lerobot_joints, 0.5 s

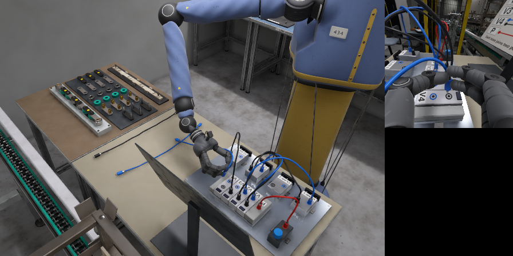R joints 51 79 -97 106 14 26 147, 674 -376 139, 55 79 -27, 83 -56 6, 0, tips 0 -12 160, 15 5 159, -15 14 162. Torso joints 869. Base. Camera 1529 -247 1087, -73 -23 -65, -31 95 2
{"j1.pos": 51.3, "j2.pos": 79.1, "j3.pos": -96.8, "j4.pos": 106.2, "j5.pos": 14.1, "j6.pos": 25.7, "j7.pos": 146.6, "grip.pos": 0, "thumb_x.pos": 0.0, "thumb_y.pos": -11.8, "thumb_z.pos": 160.1, "index_x.pos": 15.2, "index_y.pos": 4.8, "index_z.pos": 159.0, "middle_x.pos": -15.2, "middle_y.pos": 13.7, "middle_z.pos": 161.7, "t1.pos": 869.3, "forward.pos": 0.0, "left.pos": 0.0, "turn_left.pos": 0.0}

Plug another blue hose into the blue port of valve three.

{"j1.pos": 40.9, "j2.pos": 72.1, "j3.pos": -96.5, "j4.pos": 106.8, "j5.pos": 33.0, "j6.pos": 18.9, "j7.pos": 148.4, "grip.pos": 0, "thumb_x.pos": 0.0, "thumb_y.pos": 9.0, "thumb_z.pos": 144.6, "index_x.pos": 15.2, "index_y.pos": -8.2, "index_z.pos": 150.1, "middle_x.pos": -15.2, "middle_y.pos": -7.1, "middle_z.pos": 149.4, "t1.pos": 869.4, "forward.pos": 0.0, "left.pos": 0.0, "turn_left.pos": 0.0}
